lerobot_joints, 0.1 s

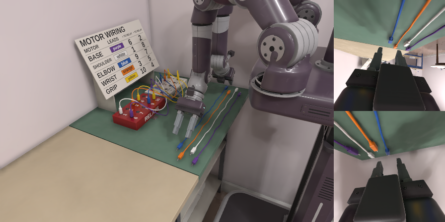R joints -16 35 57 90 -78 45 4, 331 -274 54, 2 -71 -70, 100 1 2, 41. L joints -25 42 44 95 -65 44 2, 328 219 55, -1 70 -71, -100 -1 -1, 39. Torso joints 789. Base. Camera 17 814 565, 45 -72 -53, -86 -51 -4
{"right_j1.pos": -15.7, "right_j2.pos": 34.8, "right_j3.pos": 56.9, "right_j4.pos": 90.1, "right_j5.pos": -77.9, "right_j6.pos": 45.0, "right_j7.pos": 4.2, "right_grip.pos": 44, "left_j1.pos": -25.4, "left_j2.pos": 42.0, "left_j3.pos": 44.2, "left_j4.pos": 95.1, "left_j5.pos": -65.3, "left_j6.pos": 44.2, "left_j7.pos": 2.2, "left_grip.pos": 42, "t1.pos": 788.9, "forward.pos": 0.0, "left.pos": 0.0, "turn_left.pos": 0.0}

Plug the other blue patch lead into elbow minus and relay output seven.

{"right_j1.pos": -15.3, "right_j2.pos": 35.5, "right_j3.pos": 57.2, "right_j4.pos": 89.4, "right_j5.pos": -78.4, "right_j6.pos": 45.0, "right_j7.pos": 4.5, "right_grip.pos": 19, "left_j1.pos": -25.1, "left_j2.pos": 42.8, "left_j3.pos": 44.5, "left_j4.pos": 94.3, "left_j5.pos": -65.9, "left_j6.pos": 44.0, "left_j7.pos": 2.5, "left_grip.pos": 19, "t1.pos": 788.8, "forward.pos": -0.1, "left.pos": 0.0, "turn_left.pos": 0.0}
